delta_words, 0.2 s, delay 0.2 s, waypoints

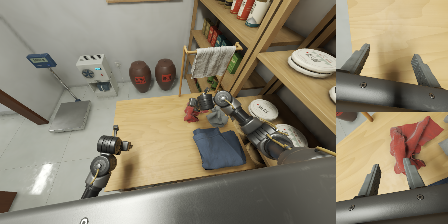R 173 636 511, -6 82 58, 97 18 -16, 42. L -258 699 258, -6 94 33, 99 9 -9, 78. Base. Head -9 54. Camera 1628, 0 81 58, 100 0 0

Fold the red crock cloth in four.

R right 34 up 25 away 61 tipaway 3 cw 7 tipright 3 L down 1 B500500500 E499500
